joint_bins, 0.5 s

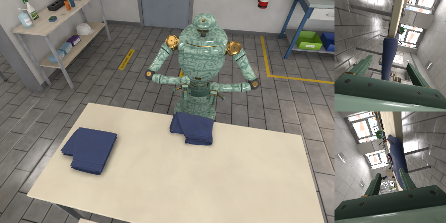R joints 63 33 -91 126 -8 -96 28, 529 -55 50, 97 21 -9, -9 -2 -100, 50. L joints 54 44 -89 127 -18 -92 30, 516 130 9, 99 -12 -11, 11 -3 99, 95. Torso joints 195. Base. Camera 1558 68 1106, -64 -17 -75, -22 97 -3

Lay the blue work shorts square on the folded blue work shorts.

125 130 126 133 140 109 137 116 128 128 128 128 128 128 128 220 128 128 128 128
